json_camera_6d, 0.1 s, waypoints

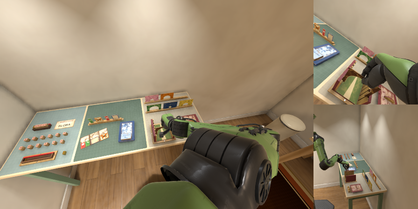R 49 134 691, -6 59 81, -24 -79 56, 0, tips 15 40 124, 23 53 125, 6 52 125, -10 43 56. Base. Head -43 49. Camera 780, 0 -66 -76
{"arm": {"position": [0.049, 0.134, 0.691], "rotation": [-0.968, 0.164, -0.191, -0.245, -0.793, 0.557], "gripper": 0.000, "thumb": [0.015, 0.040, 0.124], "index": [0.023, 0.053, 0.125], "middle": [0.006, 0.052, 0.125], "ring": [-0.010, 0.043, 0.056]}, "base": [0.000, 0.000, 0.000], "head": [-0.754, 0.856]}

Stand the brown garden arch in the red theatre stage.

{"arm": {"position": [0.049, 0.158, 0.718], "rotation": [-0.968, 0.164, -0.191, -0.244, -0.796, 0.554], "gripper": 0.000, "thumb": [0.015, 0.054, 0.118], "index": [0.022, 0.046, 0.122], "middle": [0.005, 0.046, 0.121], "ring": [-0.010, 0.042, 0.056]}, "base": [0.000, 0.000, 0.000], "head": [-0.749, 0.857]}
